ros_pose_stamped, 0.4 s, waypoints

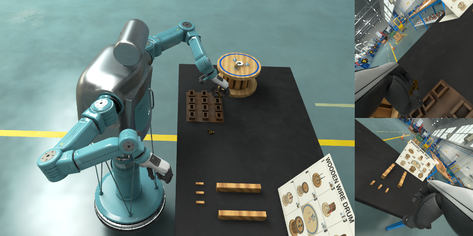R 364 -416 1105, 0 1 -100, 100 -1 0, 26, tips 16 18 124, 15 75 125, 6 43 74. L 469 283 976, 0 0 -100, -99 -17 0, 5, tips 18 -32 107, 18 -60 108, 7 -45 63. Base. Camera 616 -1130 2157, -19 70 -69, 96 28 2
right_pose: {position: {x: 0.3636, y: -0.4158, z: 1.1050}, orientation: {x: -0.709, y: -0.705, z: -0.004, w: 0.001}}
right_gripper: {position: 0.0258}
right_thumb: {thumb_x: 0.0155, thumb_y: 0.0184, thumb_z: 0.1242}
right_index: {index_x: 0.0155, index_y: 0.0750, index_z: 0.1253}
right_middle: {middle_x: 0.0059, middle_y: 0.0434, middle_z: 0.0743}
left_pose: {position: {x: 0.4693, y: 0.2826, z: 0.9758}, orientation: {x: 0.765, y: -0.644, z: 0.001, w: 0.002}}
left_gripper: {position: 0.0050}
left_thumb: {thumb_x: 0.0182, thumb_y: -0.0322, thumb_z: 0.1065}
left_index: {index_x: 0.0181, index_y: -0.0595, index_z: 0.1081}
left_middle: {middle_x: 0.0066, middle_y: -0.0447, middle_z: 0.0629}
base: {forward: 0.0000, left: 0.0000, turn_left: 0.000}

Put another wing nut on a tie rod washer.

right_pose: {position: {x: 0.3636, y: -0.4159, z: 1.1047}, orientation: {x: -0.709, y: -0.705, z: -0.003, w: 0.001}}
right_gripper: {position: 0.0253}
right_thumb: {thumb_x: 0.0153, thumb_y: 0.0185, thumb_z: 0.1242}
right_index: {index_x: 0.0154, index_y: 0.0751, index_z: 0.1253}
right_middle: {middle_x: 0.0057, middle_y: 0.0435, middle_z: 0.0742}
left_pose: {position: {x: 0.4772, y: 0.4273, z: 1.0194}, orientation: {x: 0.800, y: -0.600, z: -0.001, w: 0.000}}
left_gripper: {position: 0.0000}
left_thumb: {thumb_x: 0.0180, thumb_y: -0.0362, thumb_z: 0.1041}
left_index: {index_x: 0.0192, index_y: -0.0536, index_z: 0.1048}
left_middle: {middle_x: 0.0067, middle_y: -0.0448, middle_z: 0.0629}
